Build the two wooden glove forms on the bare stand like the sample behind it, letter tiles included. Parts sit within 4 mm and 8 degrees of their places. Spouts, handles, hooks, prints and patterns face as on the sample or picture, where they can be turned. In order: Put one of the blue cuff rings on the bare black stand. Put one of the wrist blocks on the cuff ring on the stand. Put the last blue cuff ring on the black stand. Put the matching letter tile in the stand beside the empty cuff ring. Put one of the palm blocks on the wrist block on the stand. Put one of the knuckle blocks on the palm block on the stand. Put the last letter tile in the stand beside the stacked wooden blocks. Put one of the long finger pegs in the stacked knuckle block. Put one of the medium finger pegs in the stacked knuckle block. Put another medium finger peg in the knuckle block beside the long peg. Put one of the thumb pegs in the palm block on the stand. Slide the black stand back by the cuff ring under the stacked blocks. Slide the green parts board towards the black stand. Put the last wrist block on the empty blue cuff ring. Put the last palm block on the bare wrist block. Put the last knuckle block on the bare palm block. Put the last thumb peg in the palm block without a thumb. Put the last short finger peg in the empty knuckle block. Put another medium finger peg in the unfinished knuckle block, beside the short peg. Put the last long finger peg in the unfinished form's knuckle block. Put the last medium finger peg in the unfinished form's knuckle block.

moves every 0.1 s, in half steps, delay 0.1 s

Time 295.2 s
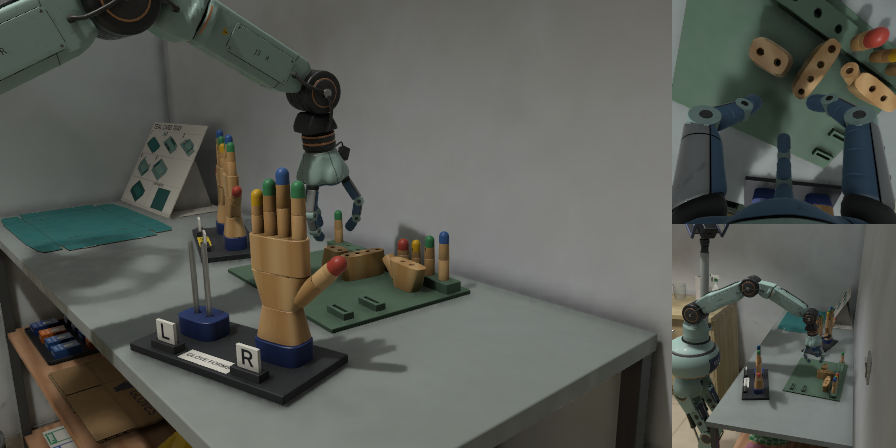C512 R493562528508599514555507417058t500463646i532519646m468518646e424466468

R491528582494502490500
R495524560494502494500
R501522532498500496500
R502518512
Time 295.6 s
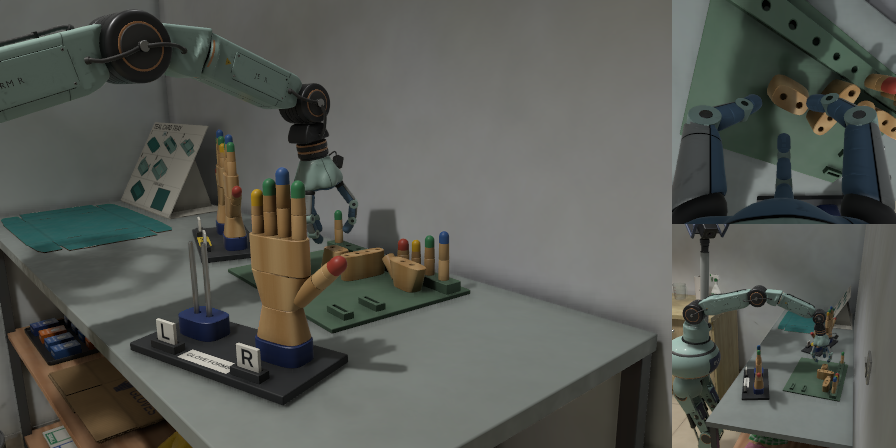C512 R492568544514599509554500416058t500463646i532519646m468518646e422482480

R502508502
R500502500500500500500
hold
hold
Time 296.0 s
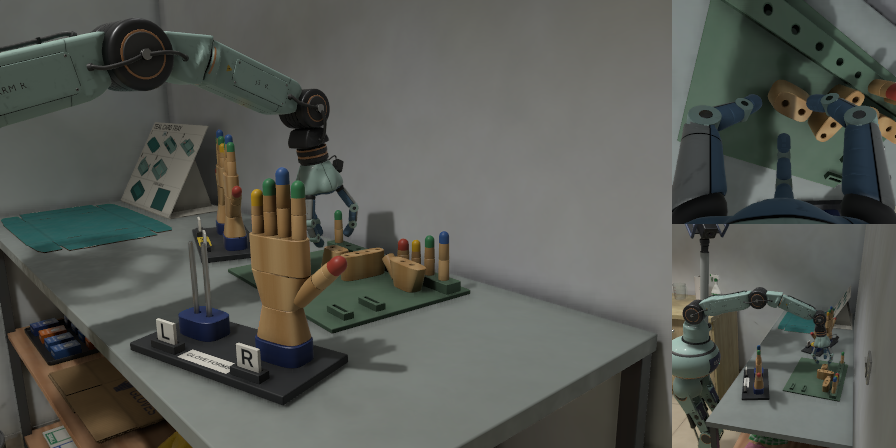C512 R492570545515598509554499416058t500463646i532519646m468518646e423484481

hold
R504516500
R506532502
R506542504
R506538504
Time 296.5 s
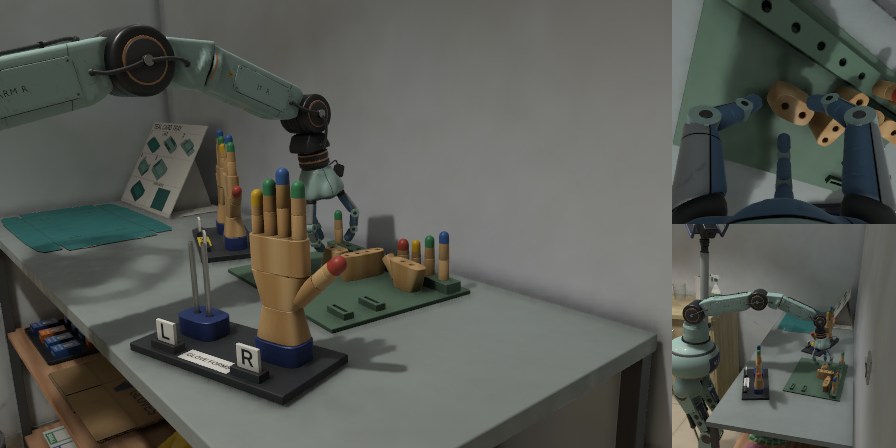C512 R493573545515599509554499416058t500463646i532519646m468518646e423487482

R504530502
R504520502
R502510502
hold
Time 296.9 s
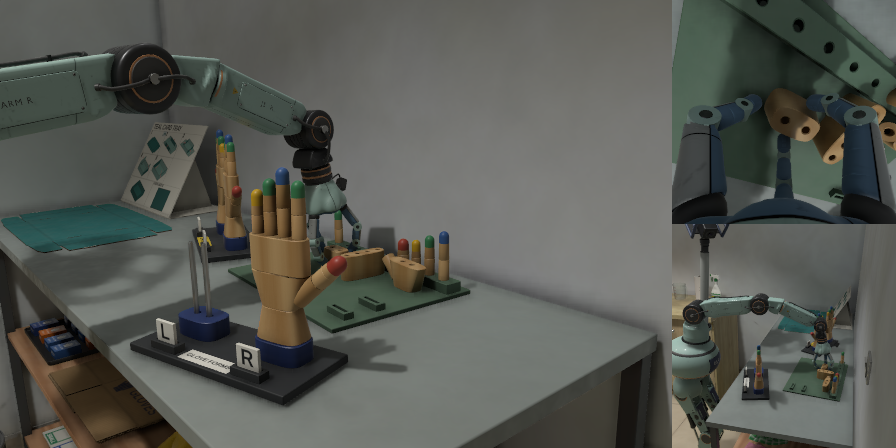C512 R494580546515598509554500416058t500463646i532519646m468518646e424493482

hold
Rt500505500i496497500m505497500
Ri491495500m509495500
Rm504498500
Rt500505500i496498500m504498500
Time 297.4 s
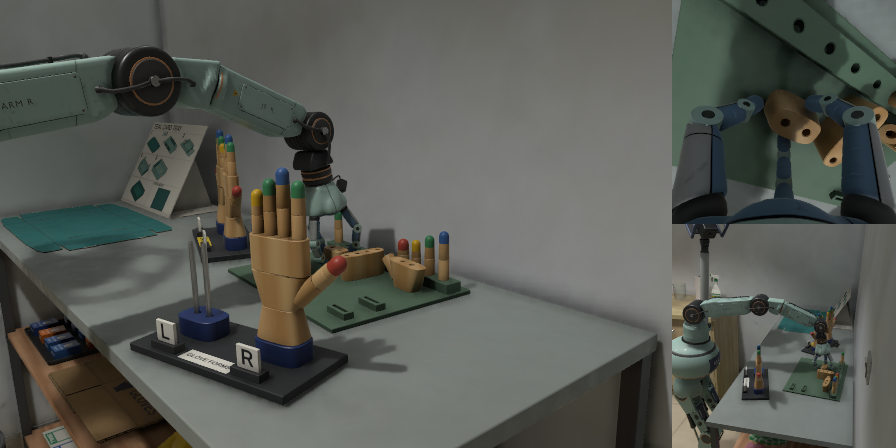C512 R494580546515598509554500416051t500467646i529517646m471517647e424494482

Rt500505500i501501500m500501500
Rt500501500i498499500m502499500
Rt500502499i493496498m506497498
Rt500504498i489494496m510494496
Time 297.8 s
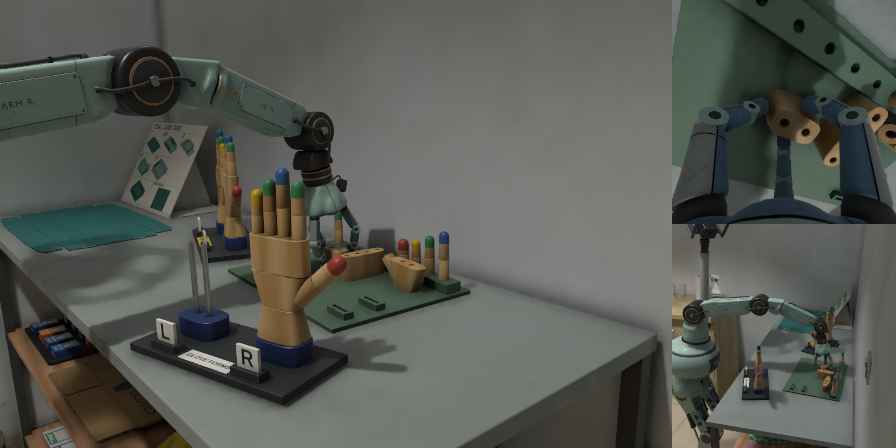C512 R494580546515598509554500416045t500472646i527516647m473516647e424494482

Rt500506497i487493495m512494495
Rm512495496
Ri489496496
hold
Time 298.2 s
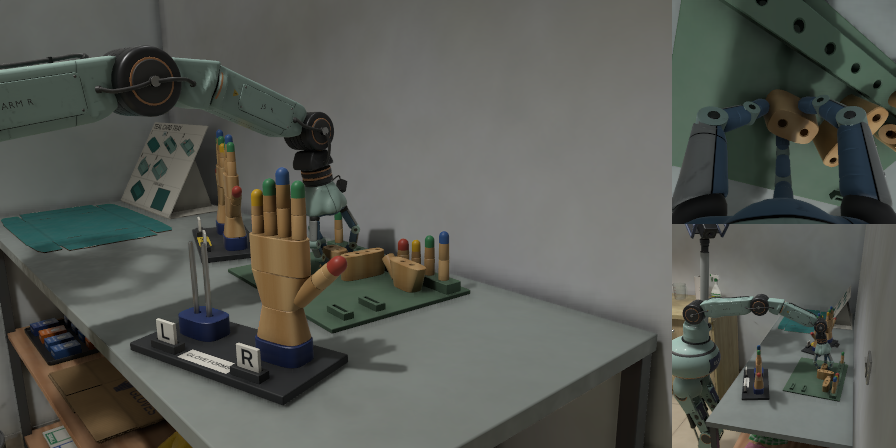C512 R494580546515598509554500416041t500473645i525512646m473513646e424494482

hold
R500484500
R500466498498498500500
R496448492498490500500t500504499
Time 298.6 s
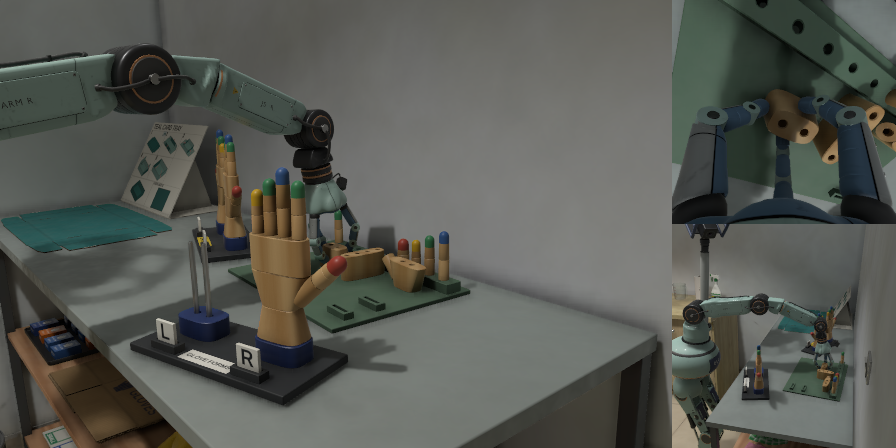C512 R494578546515599509555499416041t500473645i525512646m474513646e424493482

R492438484496480500500
R488440474494472500500
R483452468494466500500
R483462468494462500500
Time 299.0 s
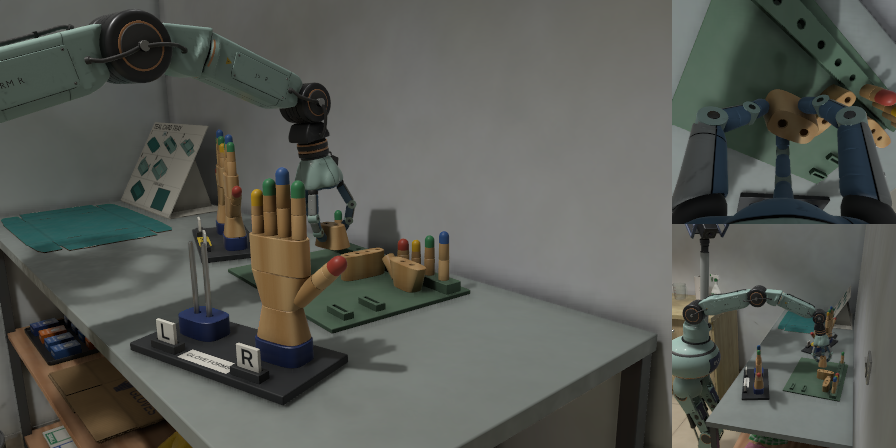C512 R492566542514599508568497426041t500472645i525512646m474513646e423482480

R483466468492462502500
R483470470492464502500
R485474470494464500500m512496496
R483476468494462500500
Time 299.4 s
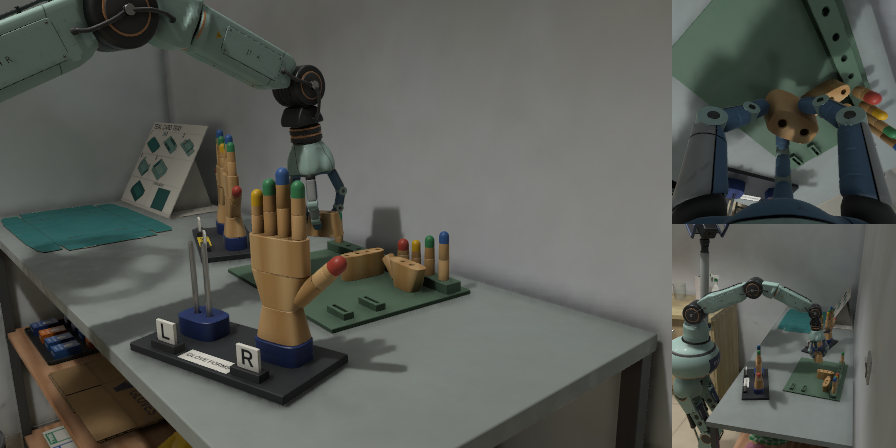C512 R488559535511599507586494449041t500472645i525512646m474513646e420470476

R483476468494462502500
R483478468494464502500
R483480468494464502500i488497496
R483480470494464502500
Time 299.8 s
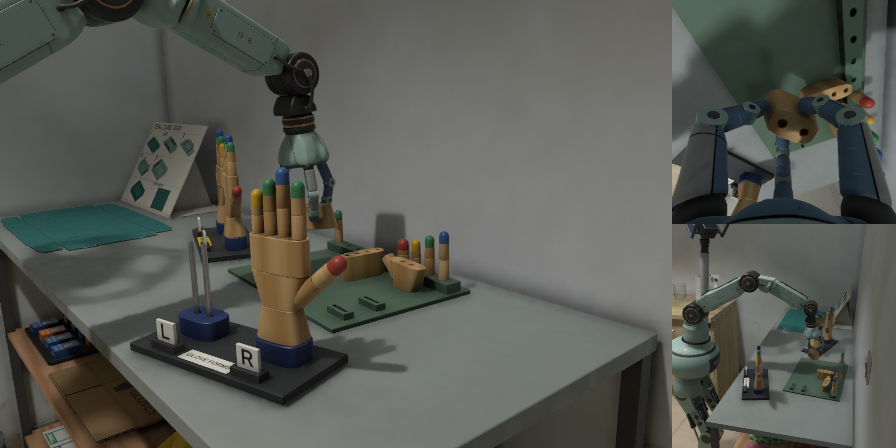C512 R485554528509599506597493475041t500472645i525512646m474513646e418461471

R483482470494462502500
R485482468494462502500
R485482468496464502500
R483484468496464502500
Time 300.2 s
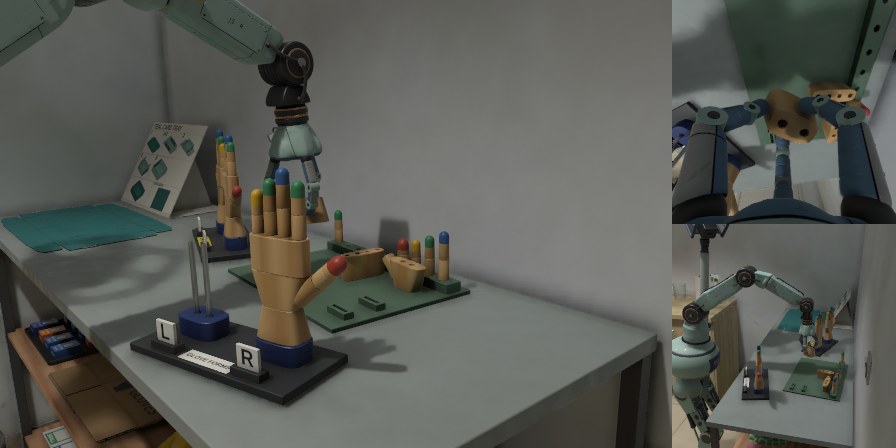C512 R481550521507600504600493504041t500473645i525513646m474513646e415455468

R483484468496462502500
R483484470496462502500
R485484470496464502500m512497496
R485486470496464502500
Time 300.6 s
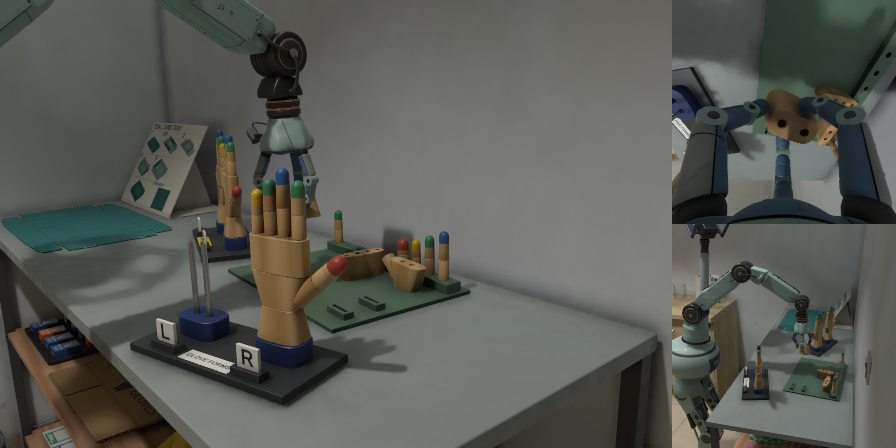C512 R477547514504600503595495532041t500473645i525513646m474513646e413449463

R483486468496462504500
R483486468496462504500
R483488470496464502500
R483490468496464502500
